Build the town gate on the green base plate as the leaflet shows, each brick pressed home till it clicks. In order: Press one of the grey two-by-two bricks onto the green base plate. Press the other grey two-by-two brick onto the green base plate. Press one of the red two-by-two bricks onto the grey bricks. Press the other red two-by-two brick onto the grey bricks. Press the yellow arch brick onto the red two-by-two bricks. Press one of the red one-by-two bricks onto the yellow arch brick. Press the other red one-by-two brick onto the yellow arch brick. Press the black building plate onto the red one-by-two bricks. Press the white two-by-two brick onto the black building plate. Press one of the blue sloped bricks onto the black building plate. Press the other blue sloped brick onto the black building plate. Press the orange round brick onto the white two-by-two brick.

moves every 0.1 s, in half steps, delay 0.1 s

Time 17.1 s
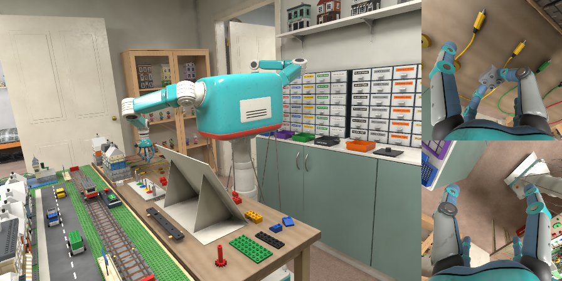C512 R577529709500600500415500448126t500427623i572500623m500572623r428500623e643486682 L390608645500600500406500466025t500520621i576500621m500482621r423500621e396523579

L460406433500546500500
L457404431500548500500
L453404430500548500500
L450404434498550499500
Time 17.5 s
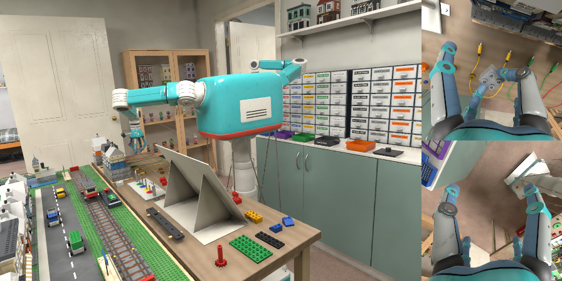C512 R577529709500600500415500448126t500427623i572500623m500572623r428500623e643486682 L382589631500600500400500498025t500520621i576500621m500482621r423500621e392510563

L446406436498550499500
L446406436500550500500
L445406435500550500500
L446408433499548502500
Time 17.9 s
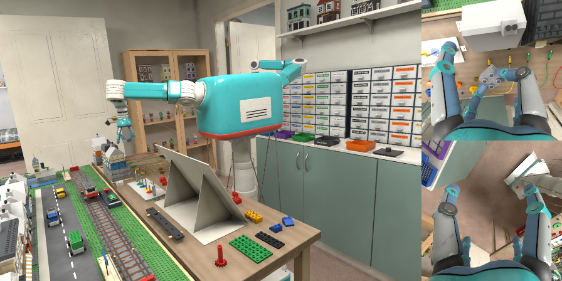C512 R577529709500600500415500448126t500427623i572500623m500572623r428500623e643486682 L370568617500600500406500534025t500520621i576500621m500482621r423500621e393500549

L450414434499546502500
L456424435498542499500
L466442446498526499500
L479460460500510500500
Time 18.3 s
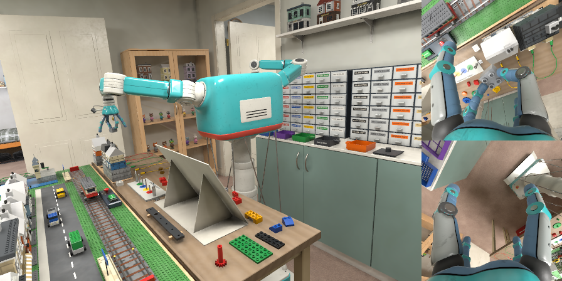C512 R577529709500600500415500448126t500427623i572500623m500572623r428500623e643486682 L359550603500600500423500564025t500520621i576500621m500482621r423500621e396493540

L490478479
L497492493
hold
hold
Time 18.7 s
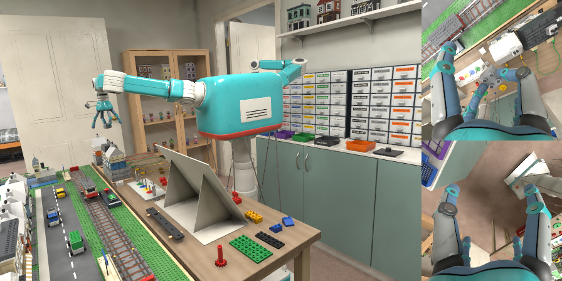C512 R577529709500600500415500448126t500427623i572500623m500572623r428500623e643486682 L356545597500600500426500567025t500520621i576500621m500482621r423500621e397491537

B500500503
B499500510
B498500522
L502498494 B498500536
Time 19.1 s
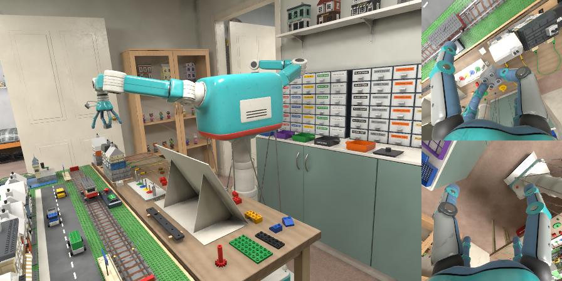C512 R577529709500600500415500448126t500427623i572500623m500572623r428500623e643486683 L356545597500600500426500567025t500520621i576500621m500482621r423500621e397491536

R499496497 B497501546
B495502554
B495503563
L499496497 B495505571
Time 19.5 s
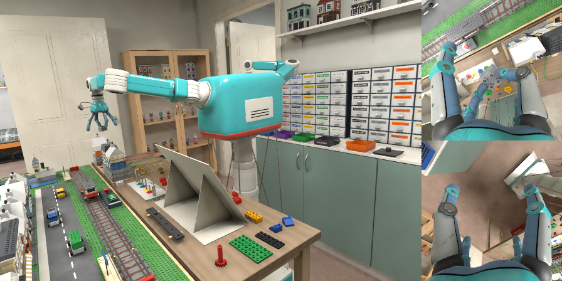C512 R563529713500600500422500438126t500427623i572500623m500572623r428500623e632486694 L358545574500600500418500558025t500520621i576500621m500482621r423500621e406491520

R498498499 L499498497 B494506575
B493508580
L501498498 B493510586
L501496498 B494512587
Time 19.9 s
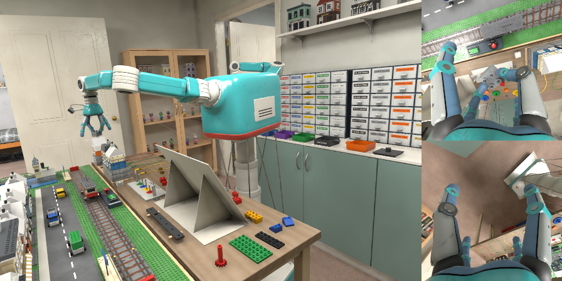C512 R540529715500600500436500423126t500427623i572500623m500572623r428500623e611486711 L367545538500600500409500540025t500520621i576500621m500482621r423500621e425491494

B494514587
B495515586
B496517583
L501498498 B498519577
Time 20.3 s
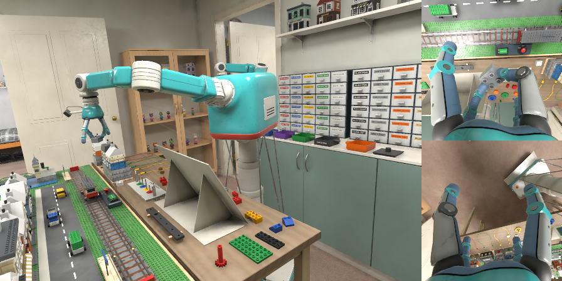C512 R515529712500600500454500411126t500427623i572500623m500572623r428500623e585486724 L384545502500600500402500520025t500520621i576500621m500482621r423500621e450491472

B499521567
B500522555
L499496504 B500523541
R502498501 B500525527
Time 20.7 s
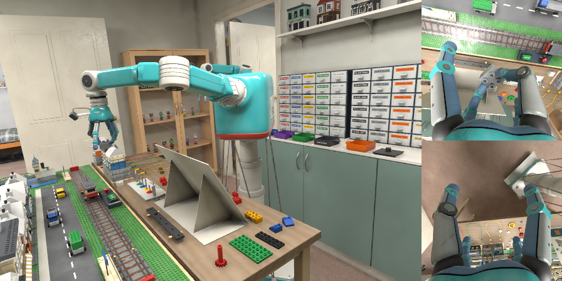C512 R492529705500600500472500404126t500427623i572500623m500572623r428500623e559486730 L405545474500600500400500500025t500520621i576500621m500482621r423500621e475491457

L498498503 B500526516
B501526509
R506498499 B501527510
B501527517
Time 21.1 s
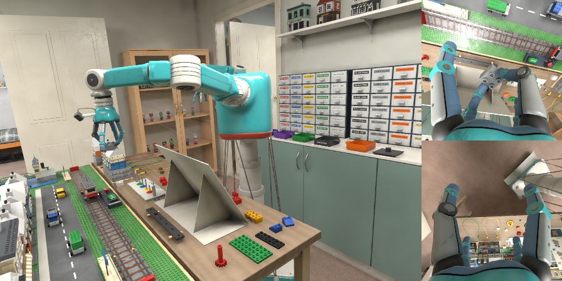C512 R485529703500600500477500403126t500427623i572500623m500572623r428500623e551486731 L411545467500600500400500495025t500520621i576500621m500482621r423500621e482491454

B501528530
B501529540
R496498499 L498500499 B501529548
B501530557
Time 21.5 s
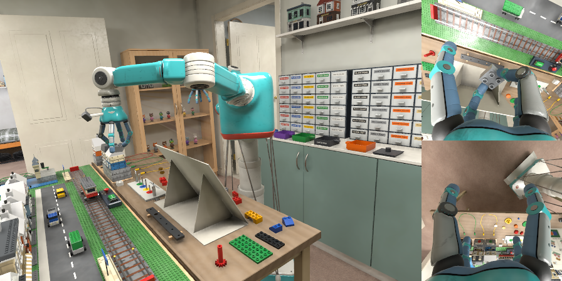C512 R475529698500600500486500401126t500427623i572500623m500572623r428500623e538486732 L422545456500600500401500485025t500520621i576500621m500482621r423500621e494491450

B501532562
R499498497 L501498498 B501534563
B501536563
L501498498 B501538565
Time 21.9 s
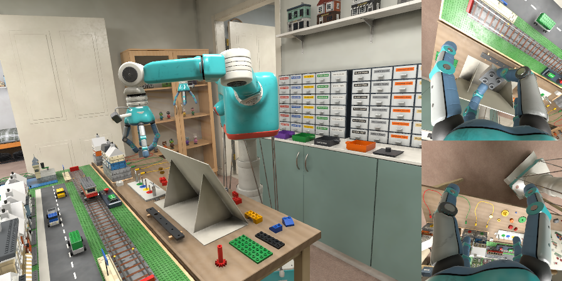C512 R452529683500600500507500400126t500427623i572500623m500572623r428500623e506486730 L450545435500600500406500465025t500520621i576500621m500482621r423500621e522491444

B501540563
L500498500 B501542555
B501544548
B500546541
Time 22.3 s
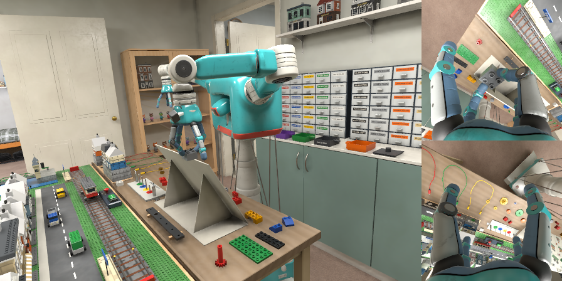C512 R429529660500600500530500405126t500427623i572500623m500572623r428500623e470486718 L486545419500600500417500444025t500520621i576500621m500482621r423500621e554491445

L498498499 B499548532
B498550525
R502498501 L500496500 B498551517
B498552505
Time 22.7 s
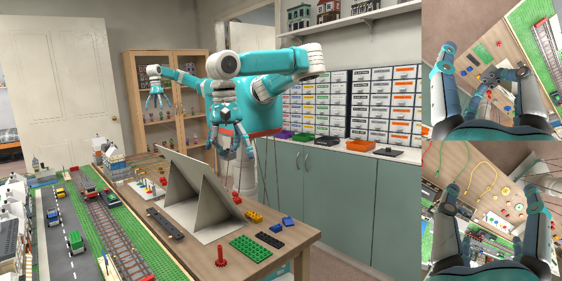C512 R417529643500600500545500410126t500427623i572500623m500572623r428500623e449486707 L510545414500600500427500432025t500520621i576500621m500482621r423500621e573491449

R501498503
L501496503
R507496504
hold
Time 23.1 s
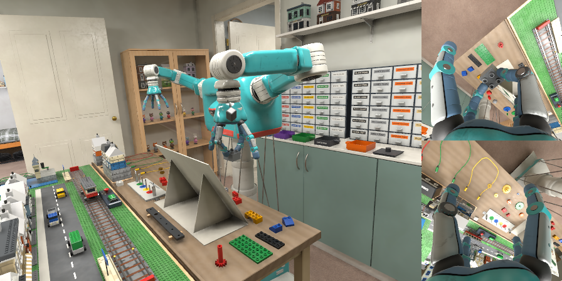C512 R415529642500600500545500411126t500427623i572500623m500572623r428500623e447486706 L509545413500600500427500432025t500520621i576500621m500482621r423500621e573491449

L503498499
hold
hold
hold
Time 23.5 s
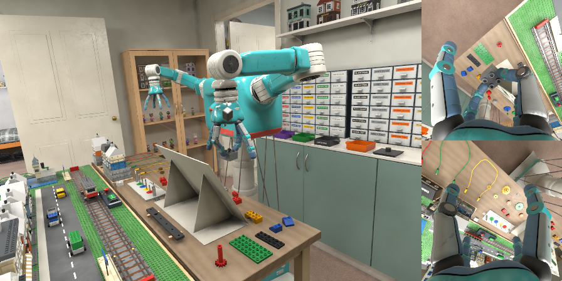C512 R416529642500600500545500411126t500427623i572500623m500572623r428500623e448486707 L509545413500600500427500432025t500520621i576500621m500482621r423500621e572491449

R503496502
hold
R500498500 L502500501 B500500500
L516510505500506500500
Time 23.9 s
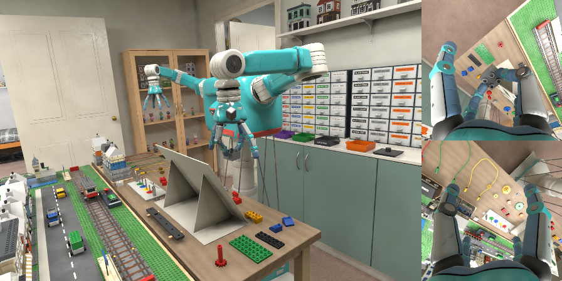C512 R416529642500600500545500411126t500427623i572500623m500572623r428500623e447486706 L511545413500600500427500431025t500520621i576500621m500482621r423500621e573491449

L526528508500518500500
R502498497500498500500 L553552504500534500500
L557576497499552502500
R503496499 L529590481500560500500
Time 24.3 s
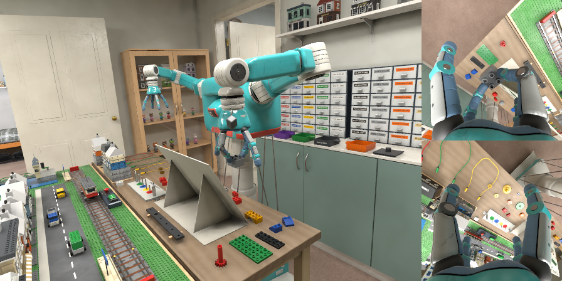C512 R415529641500600500546500411126t500427623i572500623m500572623r428500623e446486706 L515552414500600500418500442025t500520621i576500621m500482621r423500621e578491451

R497500501500502500500 L503594466500562500500
L488592456500564500500
L485590457497564501500
R505496503 L480588475497562501500
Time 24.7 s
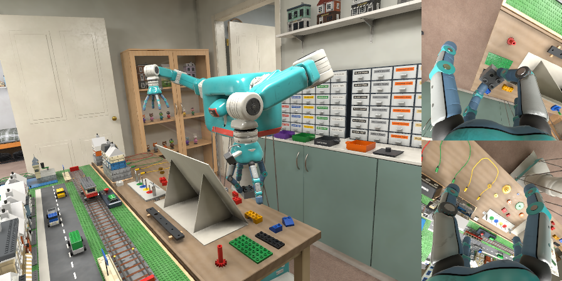C512 R415529641500600500546500411126t500427623i572500623m500572623r428500623e447486706 L519572408500600501401500485025t500520621i576500621m500482621r423500621e576498449

L478588500499560502500
L485580533499562502500
L497570563499562502500
L505560580500562500500
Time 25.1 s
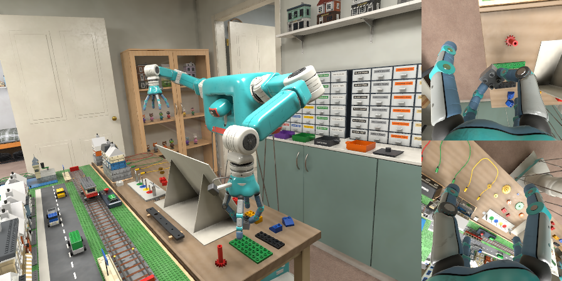C512 R416529642500600500546500411126t500427623i572500623m500572623r428500623e447486706 L515590406499600500403499525025t500520621i576500621m500482621r423500621e569508447

L509556585500562500500
R502498501e500502500 L510558583499562502500e509504501
Re502500501 L510558576499556502500t500481490i499500501m500529481
L506550552500534500500
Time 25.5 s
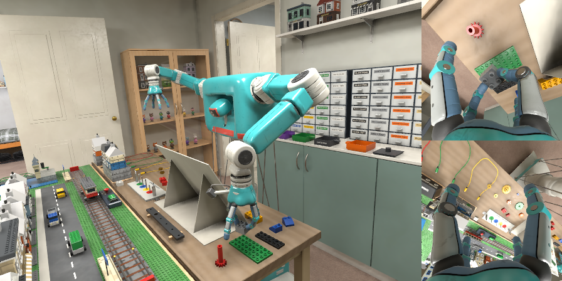C512 R416529642500600500546500411126t500427623i572500623m500572623r428500623e447486706 L517606425499600500430499571025t500520621i576500621m500482621r423500621e572510447

L506542530
L503524514500502500500
L501508506
hold
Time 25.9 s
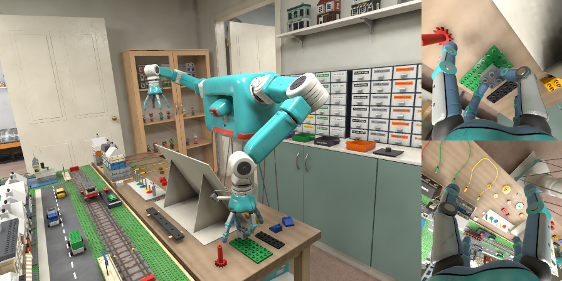C512 R416529642500600500546500411126t500427623i572500623m500572623r428500623e447486706 L518615433499600500442499581025t500521621i576500622m500482621r423500621e571513447

hold
L499502502498500506500
L499506504496500509500
L499510504496500509500
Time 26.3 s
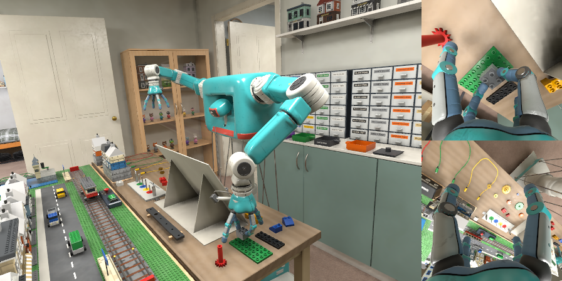C512 R416529642500600500546500411126t500427623i572500623m500572623r428500623e447486706 L517616434497600500442498581025t500521621i575500622m500482621r423500621e572514447

L499514504498500506500
L501516503
L500512500
L500508500
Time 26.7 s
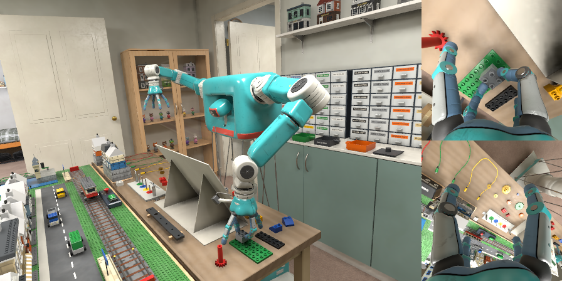C512 R416529642500600500546500411126t500427623i572500623m500572623r428500623e447486706 L517619434493600498442497581025t500521621i575500622m500482621r423500621e572515447

L502506501
L502510501
L502514501
L503518499
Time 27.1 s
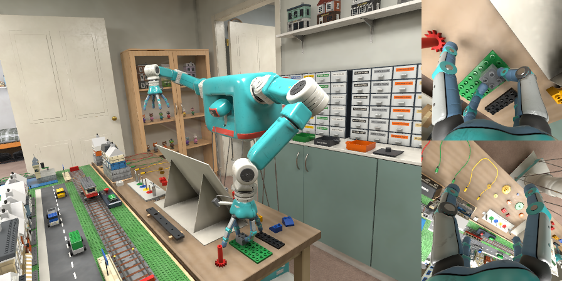C512 R416529642500600500546500411126t500427623i572500623m500572623r428500623e447486706 L517621434492600498442497581025t500521621i575500622m500482620r423500621e572517447

L503520499t500480489m500527482
L502518501
Lm500526484
hold
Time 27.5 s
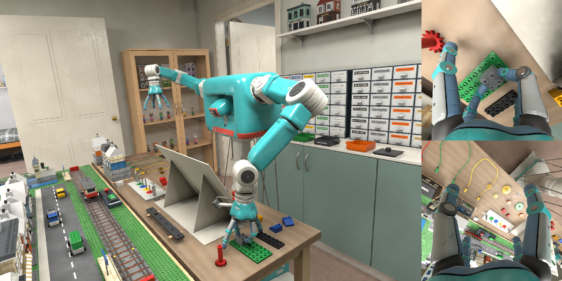C512 R416529642500600500546500411126t500427623i572500623m500572623r428500623e447486706 L517622434492600498442497581025t500521621i575500622m500482620r422500621e571518447

hold
L502508501
L503502499
L502502497
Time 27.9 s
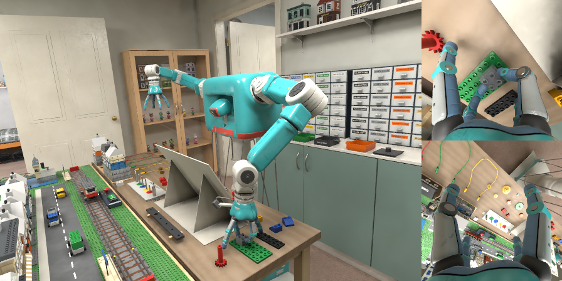C512 R416529642500600500546500411126t500427623i572500623m500572623r428500623e447486706 L517622434492600498442497581025t500521621i575500622m500482620r422500621e571518447

L501500491
L503500485
L503502481
L503502481
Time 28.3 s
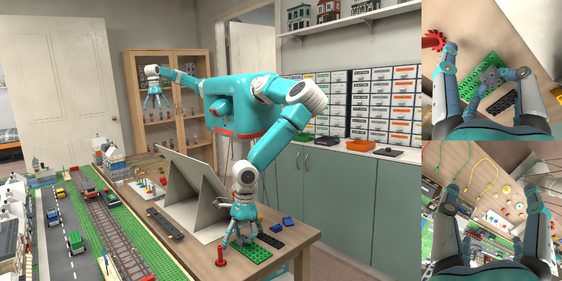C512 R416529642500600500546500411126t500427623i572500623m500572623r428500623e447486706 L517622433492600498442497582025t500521621i575500622m500482620r423500621e571517447

L501502484
L501502488
L503502492
hold
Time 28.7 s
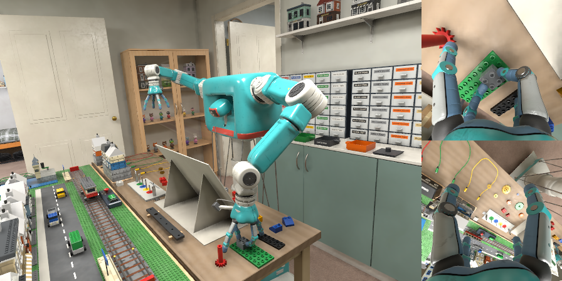C512 R416529642500600500546500411126t500427623i572500623m500572623r428500623e447486706 L517622430492600498442497582025t500521621i575500622m500482620r423500621e571518447

L502502497
hold
hold
L502502501500506500500
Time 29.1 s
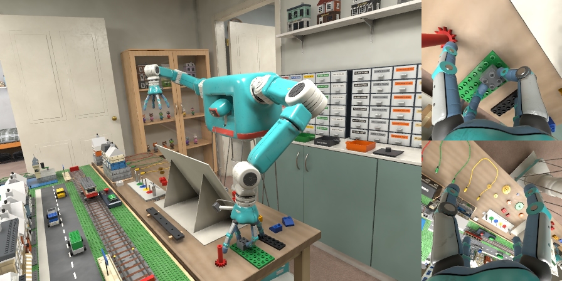C512 R416529642500600500546500411126t500427623i572500623m500572623r428500623e447486706 L517622429492600498442497582025t500521621i575500622m500482620r423500621e571518447

L502502501500514500500
L503502499500522500500
L504502501500526500500
L503502502500522500500
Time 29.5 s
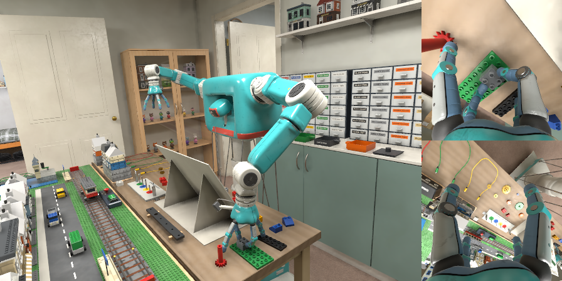C512 R416529642500600500546500411126t500427623i572500623m500572623r428500623e447486706 L517622429492600499450497587025t500521621i575500622m500482620r423500621e571518447

L503502502501518498500
hold
L503502502500504500500
hold
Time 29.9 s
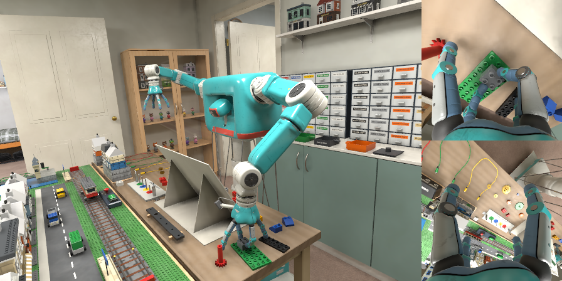C512 R416529642500600500546500411126t500427623i572500623m500572623r428500623e447486706 L517622429492600500461497592025t500521621i575500622m500482620r423500621e571518447

hold
hold
L502502501t500489495m500515493
Lt500501500m500501500
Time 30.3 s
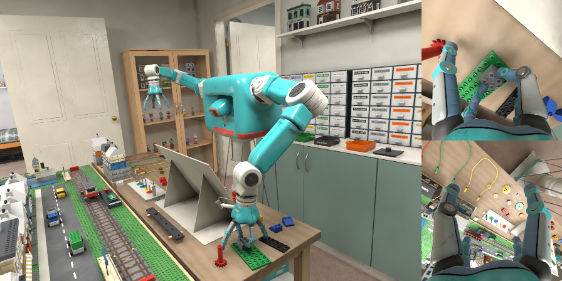C512 R416529642500600500546500411126t500427623i572500623m500572623r428500623e447486706 L517622429492600500461497592025t500521621i575500622m500482620r423500621e571518447

Lt500501500m500499500
Lt500502500m500498500
L502502501t500503500m500497500
Lm500497500
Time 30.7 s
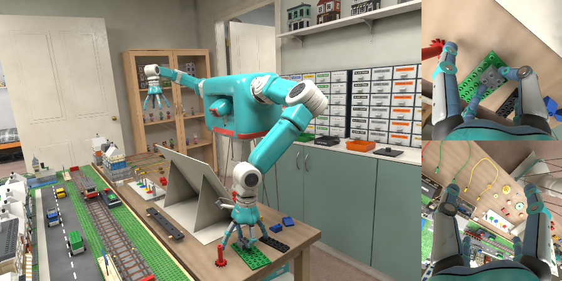C512 R416529642500600500546500411126t500427623i572500623m500572623r428500623e447486706 L518622429492600500462497592030t500523622i575500622m500480621r423500621e571518447

hold
hold
hold
L502496501
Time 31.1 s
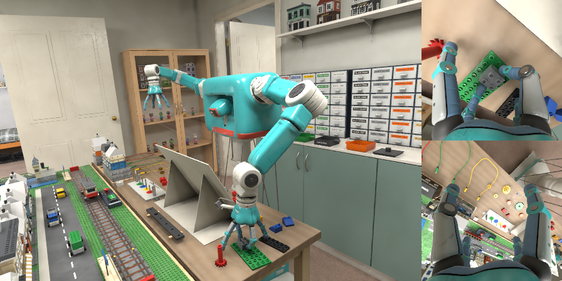C512 R416529642500600500546500411126t500427623i572500623m500572623r428500623e447486706 L518622429492600500462497592035t500526622i575500622m500477621r422500621e571518447

L502492501
L500488500
L501472496500498500500i505500498m500498500r496500498
L506452492499494497500t500502501i511500494m500496502r489500494
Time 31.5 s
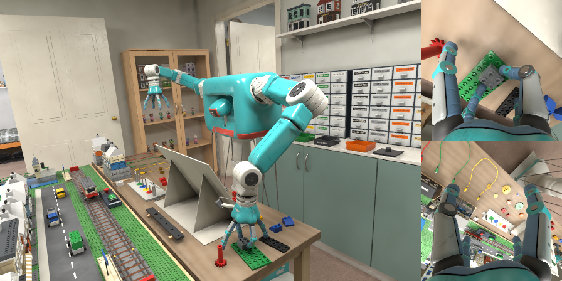C512 R416529642500600500546500411126t500427623i572500623m500572623r428500623e447486706 L518621429492600500462497592035t500526622i575500622m500477621r423500621e571518447

L514432476501488496500t500503501i511500493m500495502r489500493
L526416453501480496500t500503501i513500490m500496502r491500494
L533420428500476493500i511500492m500497501
L537440412501476491500i508500494r495500496
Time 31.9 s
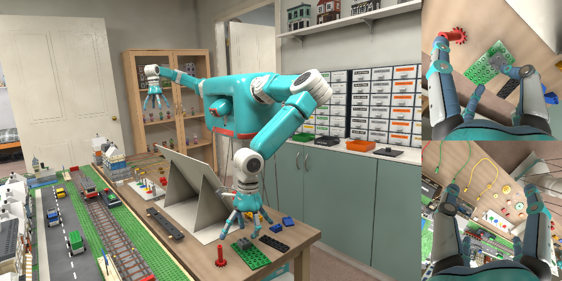C512 R416529642500600500546500411126t500427623i572500623m500572623r428500623e447486706 L520610425495600500455498589041t500528623i585500617m500473622r413500616e575509448

L536460416502480494500t500501500i505500496r492500494
L535474439502486497500m500499500
L528484466501492498500i503500498
L514492486
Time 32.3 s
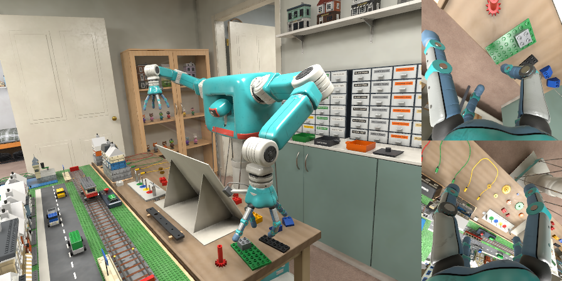C512 R416529642500600500546500411126t500427623i572500623m500572623r428500623e447486706 L529598407500600500441499580045t500529623i594500610m500471623r406500611e576507448

L504496498i501500499
Li501500499
hold
L501498503 B500501496
